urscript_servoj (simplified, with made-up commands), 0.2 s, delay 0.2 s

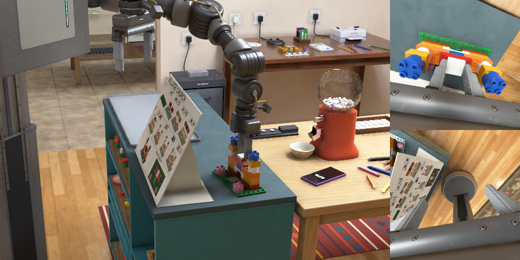R joints 141 -1 -131 108 -36 38 -161, 453 -39 444, 0 0 -100, 0 -100 0, 110. L joints 78 27 -107 59 -65 1 -3, 604 317 97, 1 1 -100, 79 -61 0, 31. Torso joints 856. Base. Camera 1294 -1184 803, -47 81 -36, 86 51 2
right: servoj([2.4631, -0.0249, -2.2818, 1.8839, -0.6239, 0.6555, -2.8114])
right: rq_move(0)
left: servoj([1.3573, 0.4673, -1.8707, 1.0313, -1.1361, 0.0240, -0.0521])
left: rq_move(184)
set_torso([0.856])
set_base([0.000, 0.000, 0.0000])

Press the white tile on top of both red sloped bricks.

right: servoj([2.4621, -0.0271, -2.2830, 1.8774, -0.6244, 0.6605, -2.8143])
left: servoj([1.3593, 0.4723, -1.8685, 1.0396, -1.1381, 0.0208, -0.0500])
left: rq_move(154)
set_base([0.000, 0.000, -0.0005])
